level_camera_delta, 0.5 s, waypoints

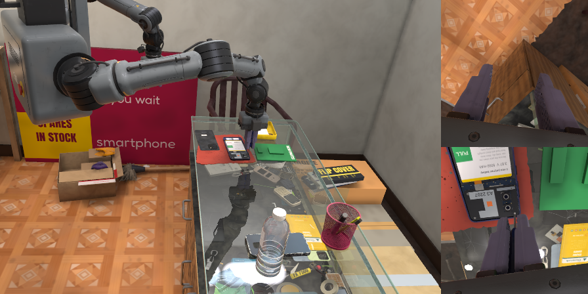R 171 699 1247, 1 100 0, 97 -1 23, 9. L -235 662 1649, 0 100 -1, 83 0 56, 50. Base. Camera 1723, 5 50 87, 100 -9 0

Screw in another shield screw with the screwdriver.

R498504498500415501491 L500500500 B500500500
